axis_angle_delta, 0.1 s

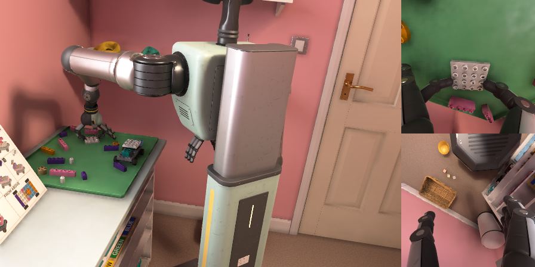R 348 -157 8, 0 0 -100, 0 100 0, 126, tips 0 -75 145, 23 74 147, 0 74 147, -23 74 147. L 678 257 14, 17 -3 -98, 16 99 0, 52, tips 0 36 133, 23 -101 131, 0 -34 135, -23 -101 131. Base. Camera -818 646 716, 76 -51 -39, -52 -85 9

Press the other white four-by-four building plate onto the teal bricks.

right position: 0.0 0.0 0.0; rotation: 0.35 -0.86 -0.38 0.1
left position: 0.1 0.0 0.1; gripper: 3.7; thumb: 0.0 -0.4 -0.1; index: 0.0 0.4 0.3; middle: 0.0 0.5 -0.1; ring: 0.0 0.4 0.3
base: 0.0 0.0 0.0
